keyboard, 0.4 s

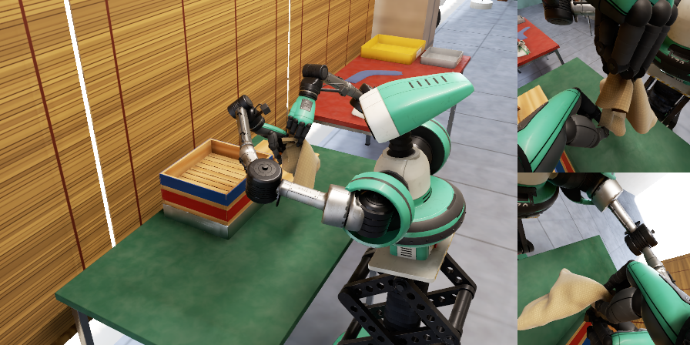R 119 743 1434, -26 97 4, -15 0 -99, 0, tips 15 40 124, 17 55 125, 7 45 63, -10 43 56, -22 42 51. L 70 817 1445, 21 88 -43, -79 -10 -60, 0, tips 9 -43 124, 18 -49 125, 6 -45 63, -10 -43 56, -22 -42 51. Base. Camera 1095, 0 51 86, 100 1 0

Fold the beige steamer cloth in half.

R> d6 r8 w3 e1 z24 thumb -1 -24 3 index -2 22 2 middle 0 -1 10 ring 0 -2 8 little 0 -2 8
